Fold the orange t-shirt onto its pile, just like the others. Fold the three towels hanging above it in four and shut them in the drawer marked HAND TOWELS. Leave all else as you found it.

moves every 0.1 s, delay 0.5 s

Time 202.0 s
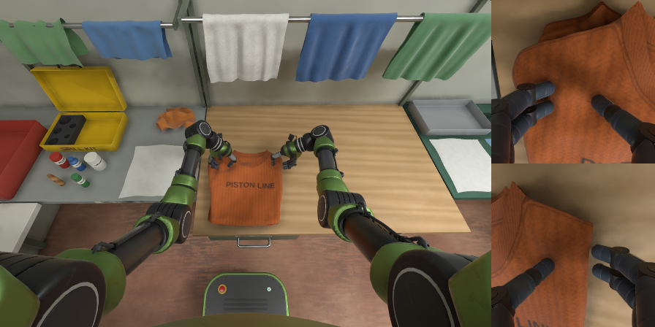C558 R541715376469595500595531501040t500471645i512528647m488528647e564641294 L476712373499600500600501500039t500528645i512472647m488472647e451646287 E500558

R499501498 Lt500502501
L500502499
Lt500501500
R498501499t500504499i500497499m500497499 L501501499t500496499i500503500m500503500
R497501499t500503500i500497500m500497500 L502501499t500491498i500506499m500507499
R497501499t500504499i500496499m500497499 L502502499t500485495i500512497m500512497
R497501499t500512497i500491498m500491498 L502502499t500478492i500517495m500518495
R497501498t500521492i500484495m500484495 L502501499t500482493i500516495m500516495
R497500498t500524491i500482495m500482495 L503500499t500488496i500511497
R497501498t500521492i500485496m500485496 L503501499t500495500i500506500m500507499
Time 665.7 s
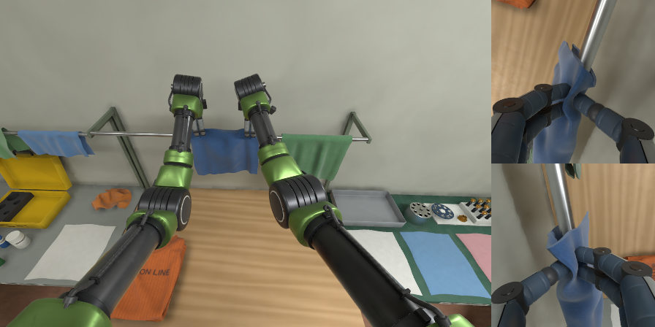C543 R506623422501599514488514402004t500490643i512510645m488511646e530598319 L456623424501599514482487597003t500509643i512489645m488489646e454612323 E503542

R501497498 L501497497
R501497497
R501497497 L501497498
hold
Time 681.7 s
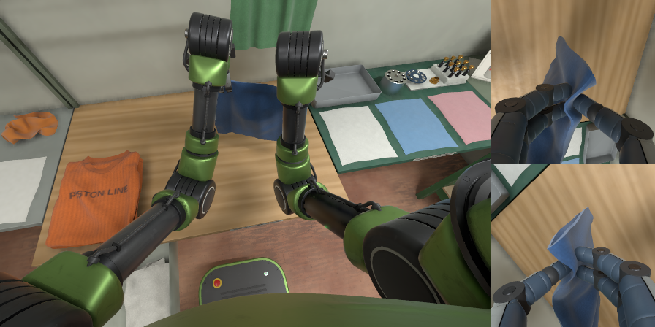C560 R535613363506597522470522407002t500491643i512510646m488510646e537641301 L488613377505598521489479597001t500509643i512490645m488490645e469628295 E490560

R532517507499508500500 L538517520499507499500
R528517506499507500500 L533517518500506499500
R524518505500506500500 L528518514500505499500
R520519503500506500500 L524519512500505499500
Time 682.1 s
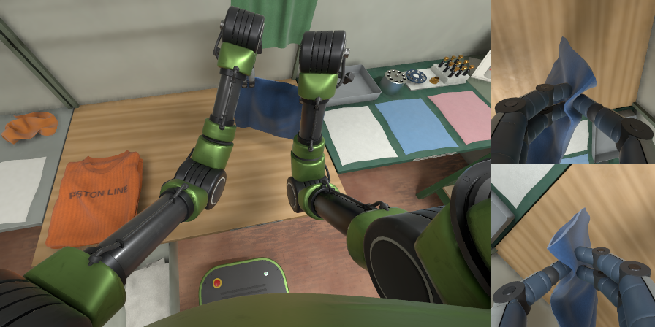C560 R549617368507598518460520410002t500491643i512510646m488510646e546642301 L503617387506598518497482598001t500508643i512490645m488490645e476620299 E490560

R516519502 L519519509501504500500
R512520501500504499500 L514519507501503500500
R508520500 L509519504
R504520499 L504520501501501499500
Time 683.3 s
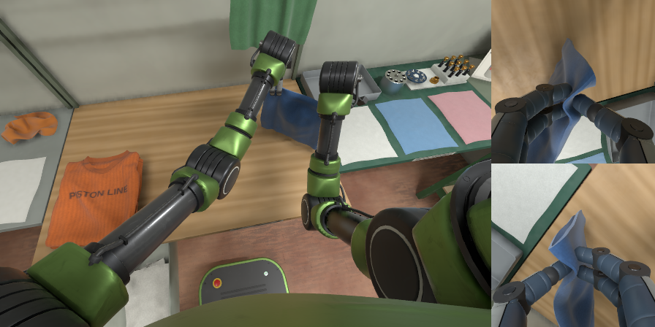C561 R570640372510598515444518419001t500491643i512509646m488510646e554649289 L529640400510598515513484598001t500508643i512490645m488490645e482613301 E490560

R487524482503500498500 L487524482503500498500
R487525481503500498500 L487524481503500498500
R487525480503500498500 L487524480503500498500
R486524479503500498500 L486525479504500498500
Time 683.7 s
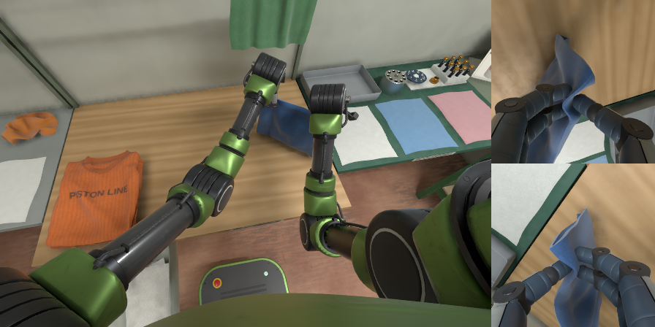C560 R567649367513597519445523420001t500491643i512509646m488510646e553654276 L525649395513597519513480597001t500508643i512490645m488490645e478624294 E490560

R485524478503500498500 L485525478503500498500
R485524478503500497500 L485524478503500498500
R485524478503500497500 L485523478503500498500
R485523479504500498500 L485523478503500498500
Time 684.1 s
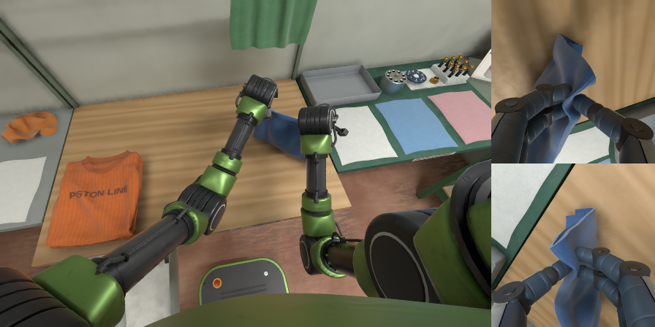C560 R563658361515596523446527421001t500491643i512509646m488510646e552657263 L521658389515596522512476596001t500508643i512491645m488490645e474634286 E490560

R485522479504500498500 L485522478503500497500
R485521478503500498500 L485521478503500497500
R486520478503500498500 L485521478504500498500
R486520479503500498500 L485520479504500498500
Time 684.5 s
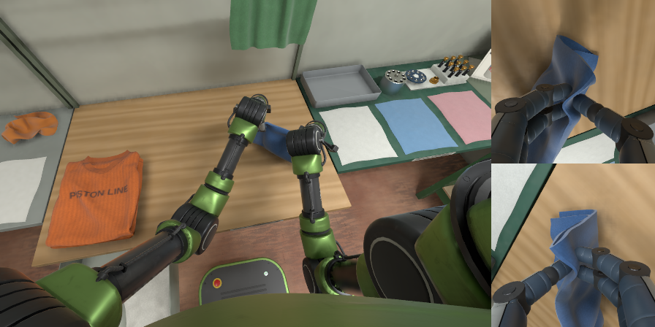C560 R558666354518595526447532422001t500491643i512509645m488510646e554658250 L517667382518595526511472595001t500508643i512491645m488490645e468643276 E490560

R486520479503500498500 L485520479503500498500
R486519479503500498500 L486519479503500498500
R486519478503500498500 L486519478503500498500
R485518479504500498500 L486518479504500498500
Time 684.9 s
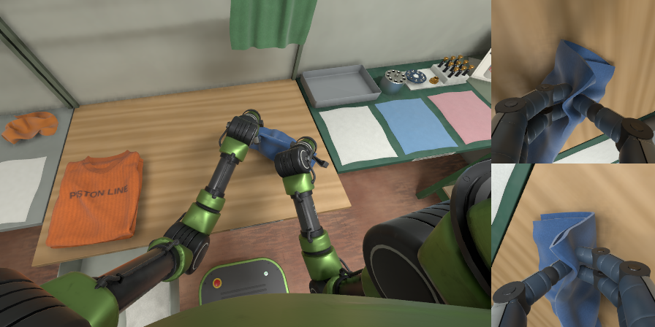C560 R553675347521593530448537423001t500491643i512509645m488510645e557658239 L511675375520593530510468594001t500508643i512491645m488490645e462650266 E490560

R486517479503500498500 L486517479504500498500
R486516480503500498500 L486515480503500498500
R488514482503500498500 L487514482503500498500
R489512484 L489512484503500498500
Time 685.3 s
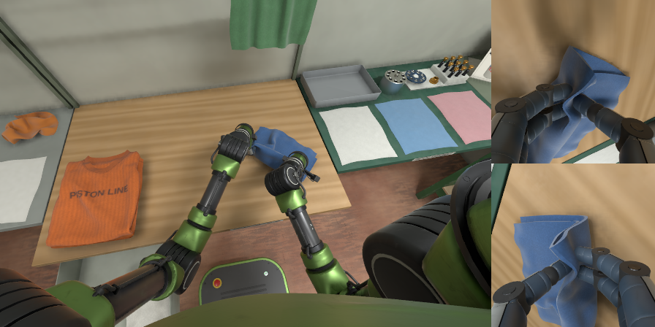C560 R548682340523591534449541425001t500491643i512509645m488510645e563656232 L506682368523591534510464593001t500509643i512491645m488490645e457654256 E490560

R491510486502500499500 L491510485502500498500
R492508488502500499500 L492508487502500498500t500489495
R494507489 L493506490
R495505491501500499500 L494505492
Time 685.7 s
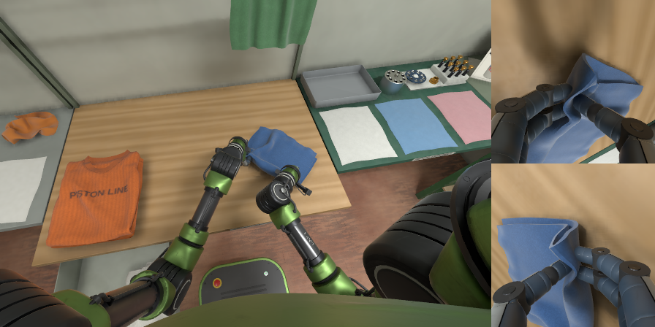C560 R543688333526589538450545426001t500491644i512509645m488510645e569655228 L502688361525589538509459591001t500509643i512491645m488490645e452657245 E490560

R496503494 L496503494
R497502496 L498502495
L499501497501500500500
R499500498
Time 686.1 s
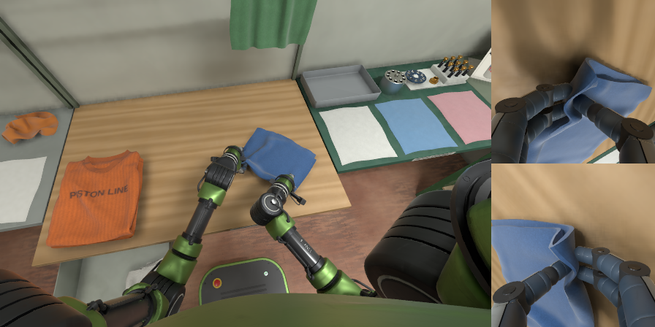C560 R540692328527587540451549428001t500491644i512509645m488510645e573654228 L498692356527588540508456590001t500509643i512491645m488490645e449658238 E490560

hold
hold
R499499498501500500500 L499499498
R499500497501500499500 L498499497501501499500
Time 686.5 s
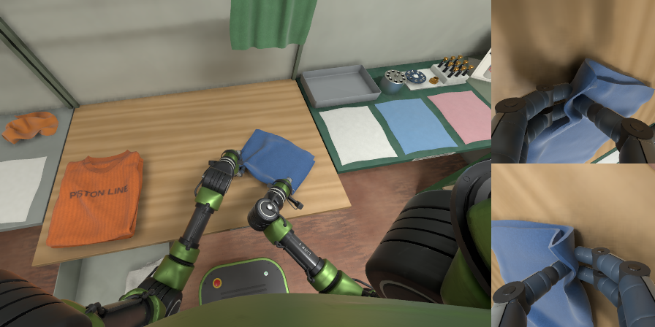C560 R538694326528587541451550428001t500491644i512509645m488510645e575654229 L497694354528587541507456589001t500509643i512491645m488490645e447658235 E490560

R498500494502500498500 L497500495502501498500
R496500492503500498500 L495500493503500498500
R495499491505500497500 L494500491504500497500
R494500490505500497500 L494499491505500497500
R494500489505500497500 L493500490505500497500
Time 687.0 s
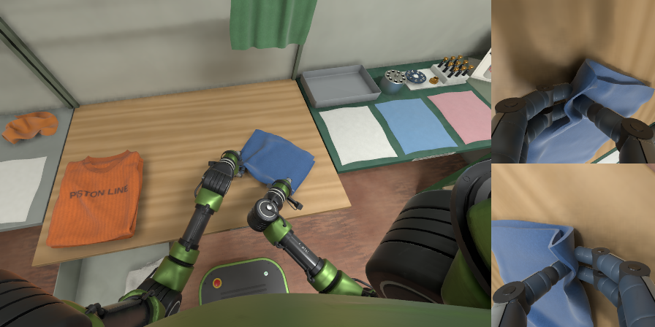C560 R538694326528587541451550428001t500491644i512509645m488510645e575654229 L497694353528587541507455589001t500509643i512491645m488490645e447658235 E490560

R494500489504500497500 L493500490504500497500
R495500490504500497500 L493501491504500497500i500508497
R495500491504500497500 L494500492504500497500
R496501493 L496500494503500498500
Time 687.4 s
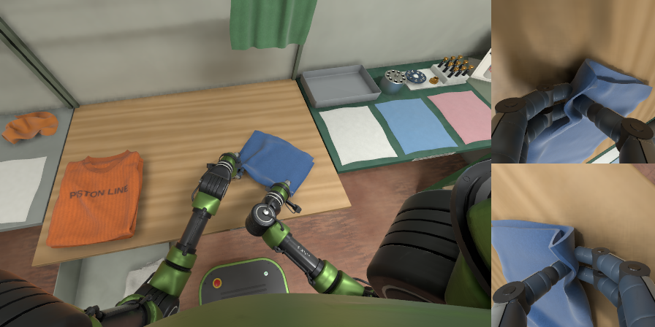C560 R537694324530585544452553430001t500491644i512509645m488510645e577654230 L495694352530585544507452588001t500509643i512491645m488490645e446658231 E490560

R497501494502500499500 L497500495502500498500t500490496i500507498m500508497
R498500496t500508497i500493498m500493498 L498499497t500493497i500505498m500506498
R498498497t500499500i500501500m500501500 L498499497t500494498i500504499m500505499
Rt500494501i500506501m500505501 L499498497t500497498i500502499m500503499
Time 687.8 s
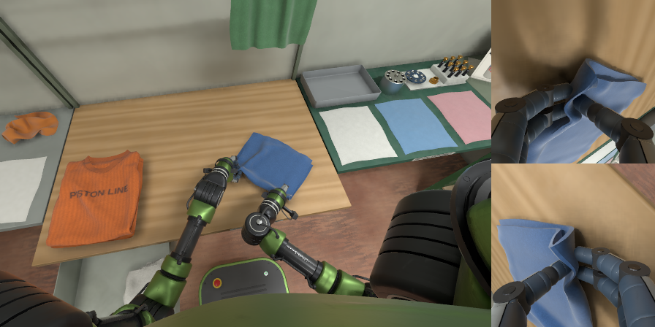C560 R535694321533581548454558433001t500491644i512509645m488509645e579653232 L493694349533582548505448585001t500509643i512491645m488490645e444658226 E490560

R499497498t500492502i500507501m500507501 L499498497t500503501i500497501m500497501
R499498497t500489502i500510501m500510501 L499498497t500510502i500491502m500491501
R499498497t500494501i500506501m500506501 L498498497t500508502i500493502m500493501
R498498497t500493500i500507500m500507500 L498498497t500512501i500489501m500489500
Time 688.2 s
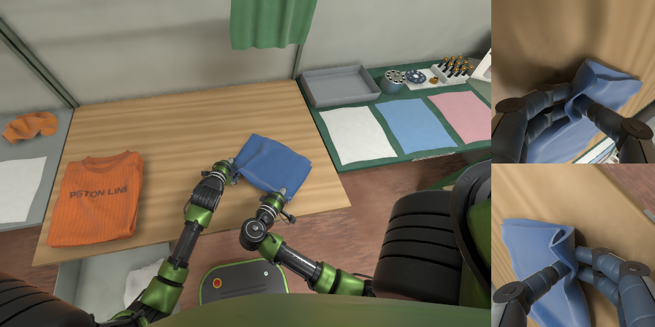C560 R534695318534579551456562435001t500491644i512509645m488509645e580653234 L492694347535579550503445584001t500509644i512491645m488490645e443658223 E490560

R498498497t500497500i500503500m500503500 L498497498t500504500i500496500m500497500
R498498497t500493500i500507500m500507500 L499497498t500509500i500491500m500491500
R499498498 L499497498
R499497497499500500500 L498497497500500501500
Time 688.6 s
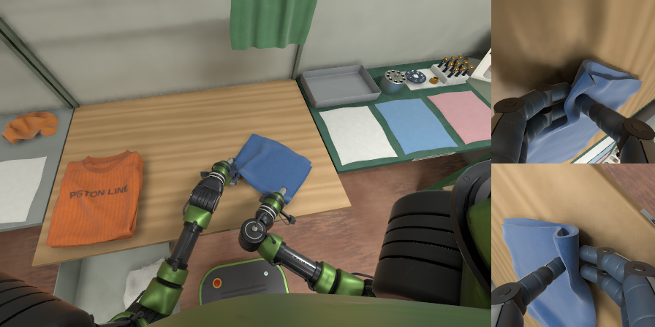C560 R533694318534579551456562435016t500483646i512516647m488516647e580653234 L491694346535579550503445583008t500513645i512488646m488487646e442658222 E490560

R498495496 L498496496499500501500
R496492493498500502500 L496492493498500502500
R495488492496500503500 L495488491496500503500
R496485493494500504500 L495485493495500504500
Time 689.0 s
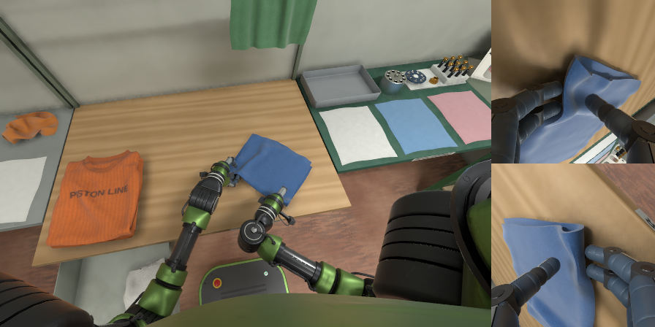C560 R533693317534579551456562435027t500477646i512521647m488522647e581653235 L491693346535579551503445583024t500522646i512480647m488480646e442658221 E490560

R497483495493500504500 L497483495493500504500
R499482498493500505500 L499482498492500505500
R500482499492500505500 L500482500492500505500
R501482500492499505500 L501481501492499506500
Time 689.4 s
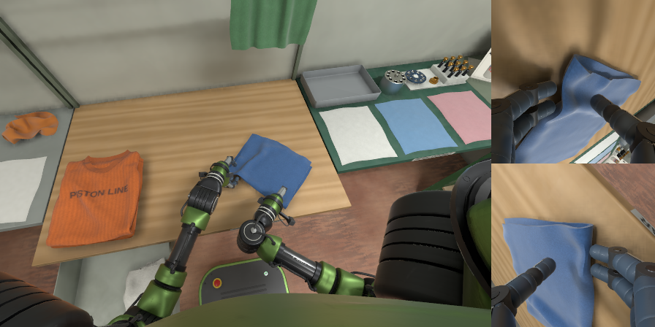C560 R532692316534579550455561434037t500472646i512526647m488526647e581653235 L490692345534580550504446584037t500528646i512474647m488473647e442658220 E490560

R500482500491499505500 L501482500491499506500
R500481501491499506500 L501481500490499506500
R501482501491499506500 L501482500490499506500
R501484501491498506500 L501483501491499506500
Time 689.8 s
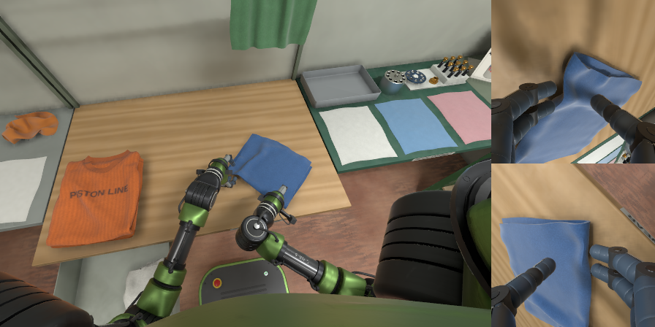C560 R531686314530585544452553430037t500472646i512526647m488527647e581653235 L489687343530585543507453588037t500528646i512474647m488473647e442658222 E490560

R501486501492498505500 L501486501492499505500
R501489500494499504500 L501489501493499504500
R501492500496500502500 L501492500495499503500
R500496499498500501500
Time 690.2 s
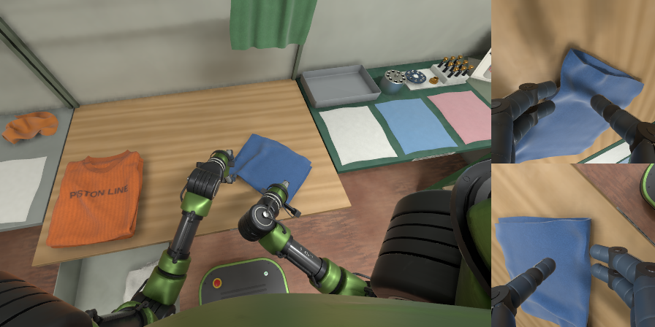C560 R531680314523591534450541424037t500472646i512526647m488527647e578654233 L489680343523591534509463593037t500528646i512474647m488473647e445658229 E490560

R500498499 L500498499
hold
hold
B500498501
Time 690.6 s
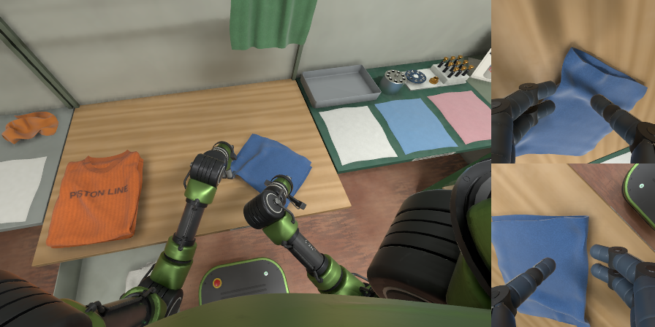C560 R531675314516595525449530419037t500472646i512526647m488527647e574655232 L489675343517595525509473596037t500528646i512474647m488473647e448658237 E490560

B498492505
B496484510
B495475516
B493466522
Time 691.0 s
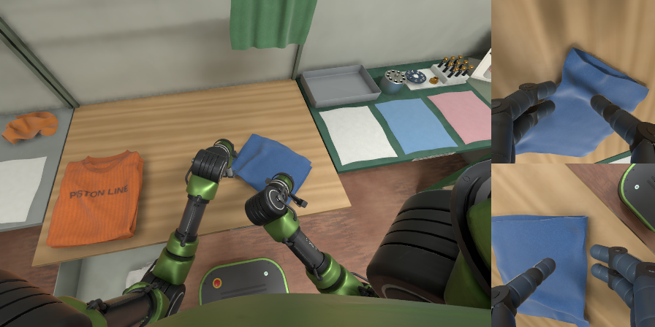C560 R531674314516596523449528419037t500472646i512526647m488527647e573655232 L489674343515596523509476597037t500528646i512474647m488473647e449658239 E490560

B492458527
B490452531
B490446535
B489441539
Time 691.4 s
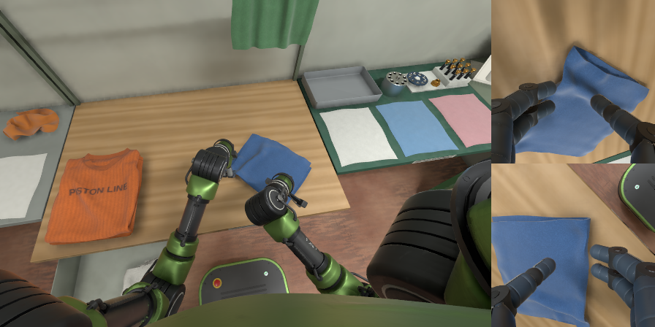C560 R532674314516596523449528419037t500472646i512526647m488527647e574655232 L490675343516596523509476597037t500528646i512474647m488473647e449658240 E490560

B488437541
B487434543
B488432544
B488431545
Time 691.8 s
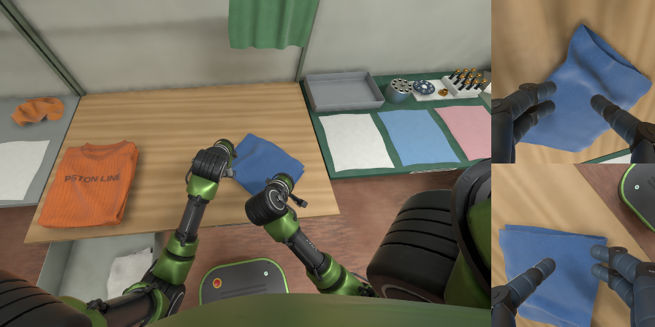C560 R531674314516596523449528419037t500472646i512526647m488527647e571655231 L489674343516596523509476597037t500528646i512474647m488473647e447658240 E490560

B487431544
B487433543
B488436542
B489440540
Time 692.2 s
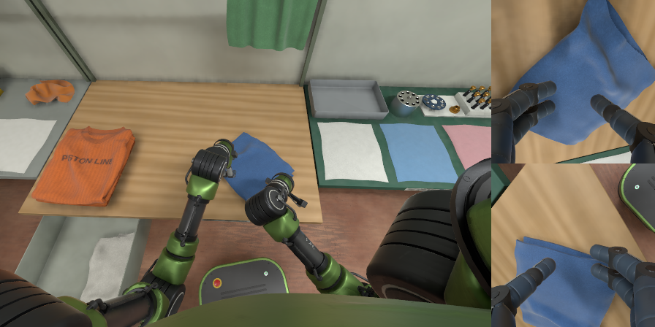C560 R531674314516596523449528419037t500472646i512526647m488527647e570655231 L489674343516596523509476597037t500528646i512474647m488473647e446658241 E490560

B490445536
B491451532
B492457528
B493465523
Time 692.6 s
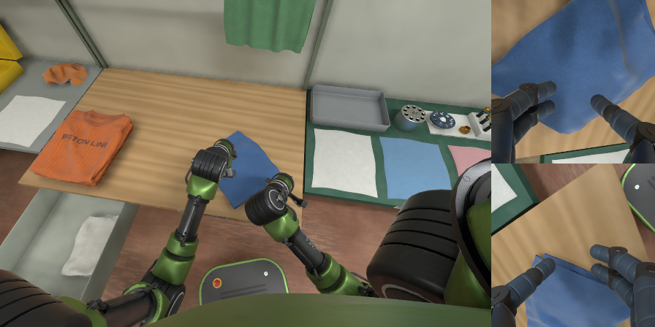C560 R531674314516596523449528419037t500472646i512526647m488527647e569655231 L489674343515596523509476597037t500528646i512474647m488473647e445658241 E490560

B494473517
B495482512
B498490507
hold
